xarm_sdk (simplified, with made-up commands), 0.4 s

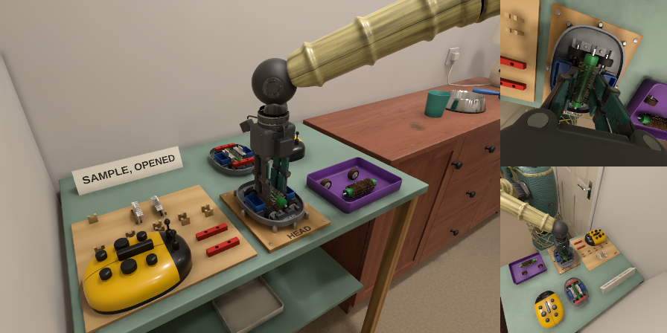R 720 -257 870, 0 1 -100, -22 -97 -1, 29. Camera 336 172 1244, 63 -60 -49, -69 -72 -1
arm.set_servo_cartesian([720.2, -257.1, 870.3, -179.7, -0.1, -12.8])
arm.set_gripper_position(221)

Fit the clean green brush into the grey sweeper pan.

arm.set_servo_cartesian([720.7, -256.8, 861.9, -179.7, -0.1, -12.8])
arm.set_gripper_position(136)
